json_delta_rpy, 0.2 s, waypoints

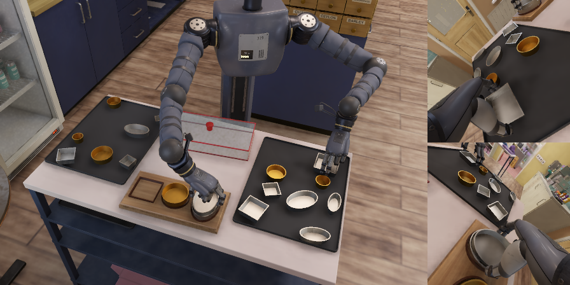R 703 -269 61, 0 0 -100, 42 91 0, 76, tips 15 1 124, 24 92 125, 6 92 125, -10 43 56, -22 42 51. L 573 203 30, 0 0 -100, -85 53 0, 83, tips 15 2 124, 24 -96 126, 6 -96 125, -10 -40 66, -22 -39 60. Base. Camera 1493 -377 1039, -73 12 -68, 14 99 2

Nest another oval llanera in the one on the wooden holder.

{"right": {"position": {"x": -0.2, "y": 0.0, "z": 0.8}, "grip": 0.85, "thumb": {"thumb_x": 0.0, "thumb_y": -3.5, "thumb_z": 0.0}, "index": {"index_x": 0.0, "index_y": 4.0, "index_z": 0.0}, "middle": {"middle_x": 0.0, "middle_y": 4.0, "middle_z": 0.0}, "ring": {"ring_x": -0.3, "ring_y": -0.6, "ring_z": -0.6}, "little": {"little_x": 0.4, "little_y": 0.1, "little_z": 0.1}}, "left": {"position": {"x": -0.6, "y": -0.5, "z": -0.2}, "grip": 0.68, "thumb": {"thumb_x": 0.0, "thumb_y": -4.6, "thumb_z": 0.1}, "index": {"index_x": 0.0, "index_y": 3.3, "index_z": 0.1}, "middle": {"middle_x": 0.0, "middle_y": 5.0, "middle_z": 0.0}, "ring": {"ring_x": 0.0, "ring_y": 0.1, "ring_z": -0.1}, "little": {"little_x": 0.5, "little_y": 0.7, "little_z": -0.5}}}
